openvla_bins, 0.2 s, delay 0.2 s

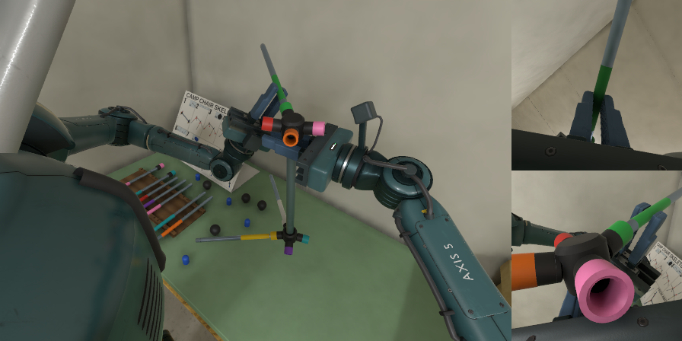R 31 -59 426, -82 -37 43, 57 -62 55, 19. L 39 -145 450, 52 -64 -57, -84 -25 -48, 11. Base. Camera 677, 8 -78 -61

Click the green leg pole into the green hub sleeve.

128 128 128 128 128 128 1 128 123 132 124 126 127 65 128 128 128
